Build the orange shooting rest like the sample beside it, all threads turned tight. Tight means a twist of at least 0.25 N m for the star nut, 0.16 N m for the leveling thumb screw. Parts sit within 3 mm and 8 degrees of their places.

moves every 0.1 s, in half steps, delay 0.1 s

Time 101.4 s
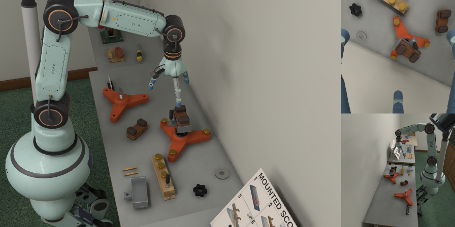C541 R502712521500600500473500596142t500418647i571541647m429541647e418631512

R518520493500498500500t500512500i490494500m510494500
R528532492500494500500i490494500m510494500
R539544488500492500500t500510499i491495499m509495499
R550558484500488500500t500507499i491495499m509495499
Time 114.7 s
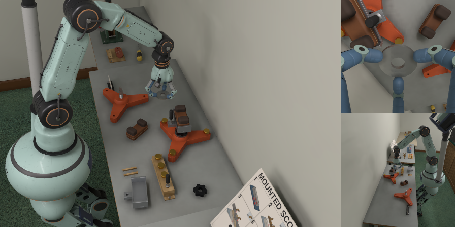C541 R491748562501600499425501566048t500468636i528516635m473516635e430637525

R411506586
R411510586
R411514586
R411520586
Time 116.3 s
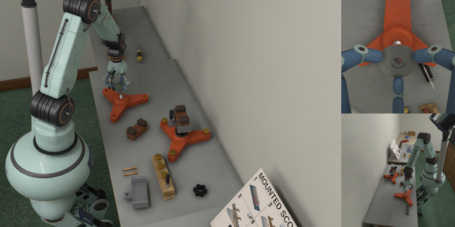C541 R440775609500600500426500567048t500468636i528516635m472516635e423647555

hold
R502500502m520484486
R503502505
R503506507
R503508507
R501508504
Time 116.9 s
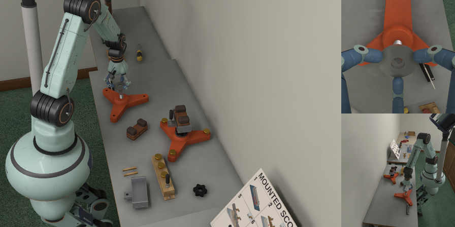C541 R441775610500600500426500567048t500467636i528516635m472516635e423647556

R500510502
R500510500
R500510500
R500510500
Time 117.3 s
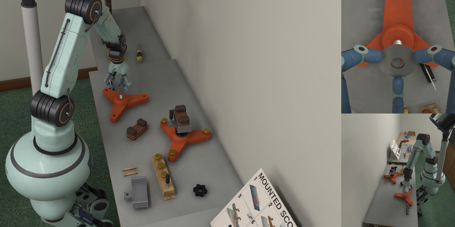C541 R441778611500600500426500567048t500467636i528516635m472516635e424649558

R500512500
R500512500
R500510500
R500510498
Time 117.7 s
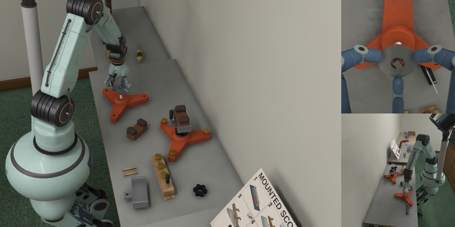C541 R441780611500600500426500567048t500467636i528516635m472516635e425650559

R500510498
R500510500
R500510500
R500510500i477491488m519483487
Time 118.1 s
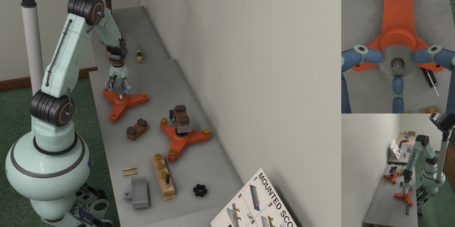C541 R441783611500600500426500567048t500467636i528516635m472516635e425651561

R500512500
R500512500
R500510500
R500510500i479490488m521484486
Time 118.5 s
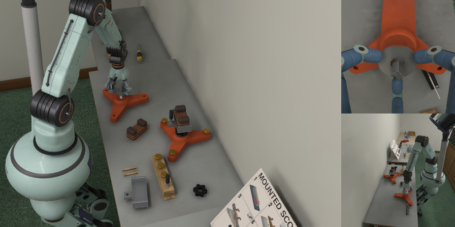C541 R441785611500600500426500567048t500467636i527516635m471515636e426652562

R500510500
R500510500
R500510500
R500510500
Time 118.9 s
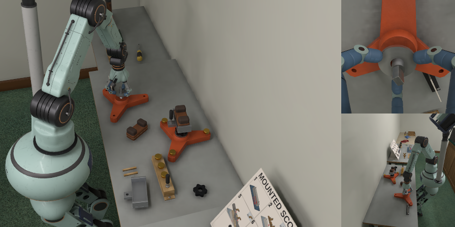C541 R441787611500600500426500567048t500467636i526516635m471515636e427654563

R500510500m522485485
R500512500
R500512500
R500510500
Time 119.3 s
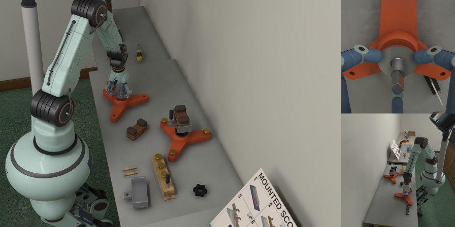C541 R441790611500600500426500567048t500467636i527516635m471515636e427655565

R500510500
R500510500
R500512500i479489488m522486485
R500508500
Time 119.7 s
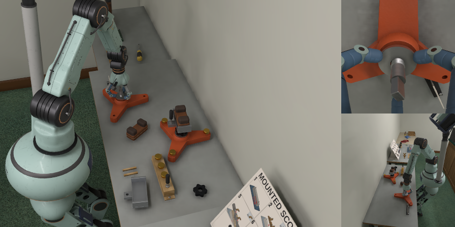C541 R441792611500600500426500567048t500467636i527516635m471514636e428657566

hold
hold
R500502500t500512496i481490491m519488491
Rt500503504i493497504m508495503
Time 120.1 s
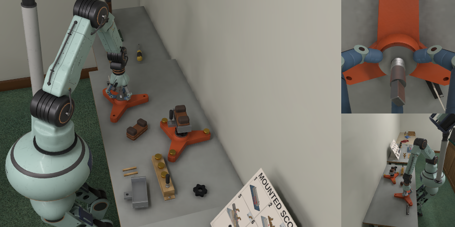C541 R441793611500600500426500567048t500468636i528516636m471514636e428657567

Rt500480513i517511514m484510514
Rt500459512i533520512m463523512
Rt500455506i539523506m458527506
hold
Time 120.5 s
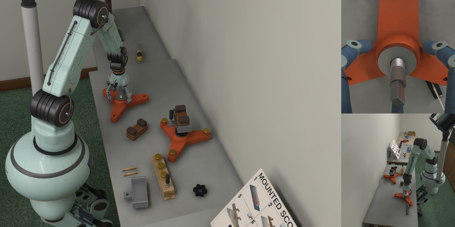C541 R441794611500600500426500567102t500439650i549529650m448528650e428657567

Rt500486497i516509497m488508496
Rt500495498
Rt500497499i504502499
R500492500t500512500i490494500m510494500
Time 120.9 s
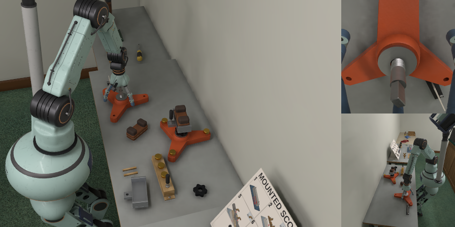C541 R441794611500600500426500567142t500418647i571541647m430541647e428657567

R500478500t500515500
R501462496t500512499m510494499
R504446491t500506499i492495499m509495499
R514430482t500504500i492495499m509495500
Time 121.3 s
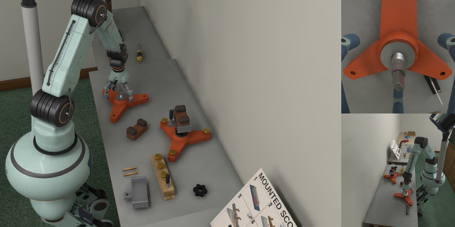C541 R441788610500600500426500568121t500433647i560535647m441534647e427655564

R525416466t500505500i491495499m511494500
R535414448t500506500i490495500m511494500
R547418432t500507500i489494500m510494500
R555428420t500508500i489494500m510494500
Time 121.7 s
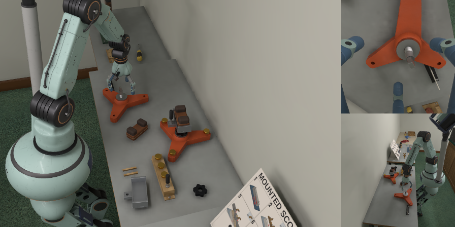C541 R447770602500600500426500567098t500439647i549528647m453527646e425644551

R561440412t500508500i490494500m510494500
R564450407498498500500t500508500i491494500m504497500
R566458405t500508500i496497500m504497500
R567466404t500509500i496498500m503498500
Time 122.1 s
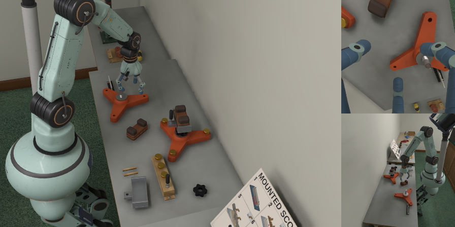C541 R460757582499600501426499567075t500449647i537521647m462522647e423636533

R569472402t500502500i496498500m504498500
R570478400t500510498i485491496m515492496
R570482398t500505500i499500500m501500500
R572486398t500505500
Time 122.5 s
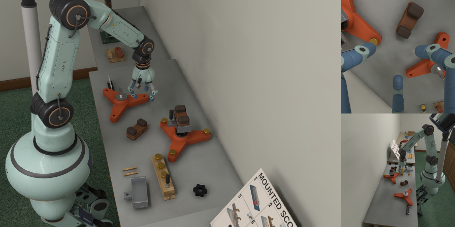C541 R475751561499600501426499567056t500458646i528516645m471517645e421633523

R572492398i507504502
R574498397
R574502397498498498500
R572506396
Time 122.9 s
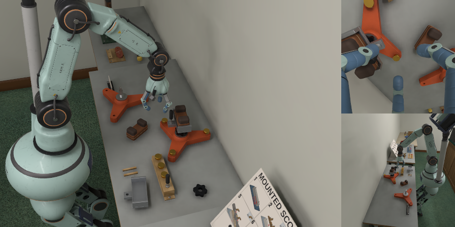C541 R490750540499600501425499567063t500460646i534520647m466520647e425634518

R572512396
R572518398
R570522398496500499500
R570528398
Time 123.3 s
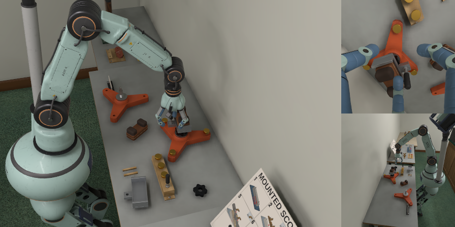C541 R505752518499600501425499566063t500460646i534520647m466520647e434637514

R569534402
R569544404
R566554405
R561566411498498498500
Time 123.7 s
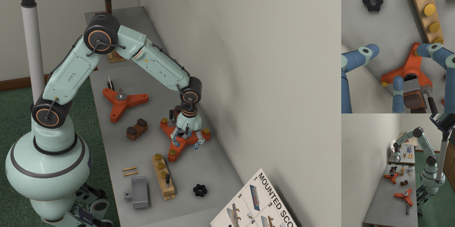C541 R519759497499600500425499566063t500460646i534520647m466520647e448645507

R557576420
R546588434
R535596450
R523594470
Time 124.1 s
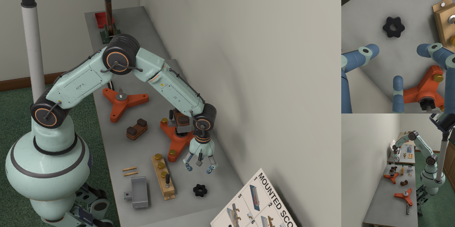C541 R530776481500600500424499565063t500460646i534520647m466520647e462658498

R511584486
R503566496
R500548500
R500528502500500500500
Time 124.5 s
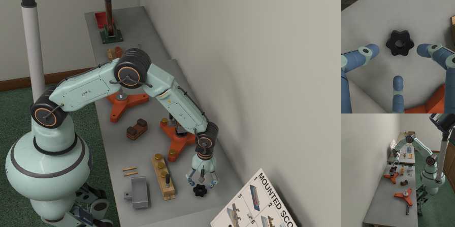C541 R532792478500600500424500565063t500460646i534520647m466520647e471669495

R500512500
hold
hold
hold
R496512497
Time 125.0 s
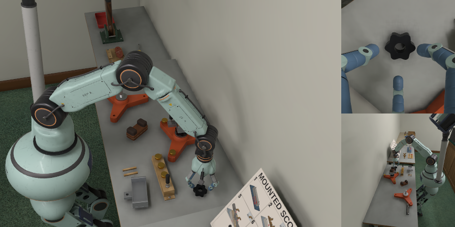C541 R532794478500600500424500565063t500460646i534520647m466520647e472671495

R493524493500502500500
R493536493
R497540495
R500534498
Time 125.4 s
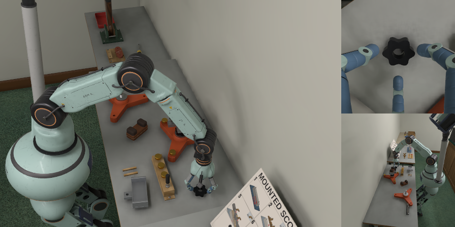C541 R531799477500600500425500566063t500460646i534520647m466520647e473674494

R500524500
R500512500
hold
hold
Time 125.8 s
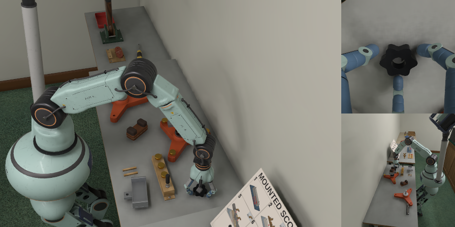C541 R531804477500600500425500566063t500460646i534520647m466520647e475677493

Rt500505500i494497500m505497500
Rt500511500i489494500m510494500
Rt500511500i489494500m510494500
Rt500502500i497498499m503498499
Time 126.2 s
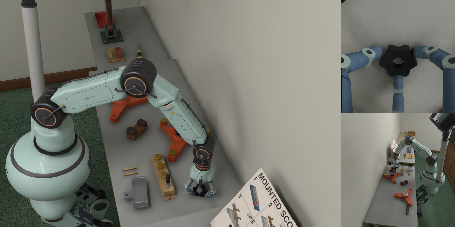C541 R531804477500600500425500566049t500467646i528516647m472516647e475677493

Rt500509497i487492495m512493495
Rt500518493i477486488m523487489
Rt500524489i470483482m530483483
Ri471484483m529484484
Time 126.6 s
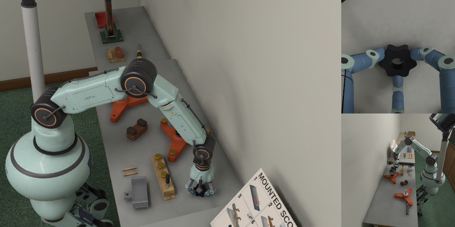C541 R531804477500600500425500566040t500471646i524513646m475514645e475677493

Rt500523490
Rm528483484
hold
R500498500
R500490500
R500480500
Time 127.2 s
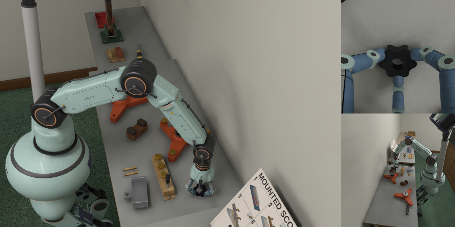C541 R531804477500600500425500566039t500472645i523513646m476514645e475677493

R500466500
R500452502
R497434505500496500500
R491418514500490500500
